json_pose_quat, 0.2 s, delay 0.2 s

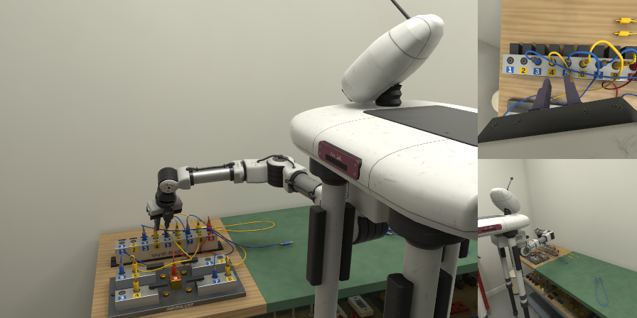R 758 460 141, 43 12 -90, 27 -96 0, 26. Base. Camera -578 532 774, 92 -25 -29, -27 -96 -2
{"arm": {"position": [0.758, 0.460, 0.141], "rotation": [0.030, -0.964, -0.133, -0.227], "gripper": 0.026}, "base": [0.000, 0.000, 0.000]}

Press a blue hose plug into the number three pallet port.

{"arm": {"position": [0.755, 0.396, 0.140], "rotation": [0.026, -0.964, -0.240, -0.117]}}
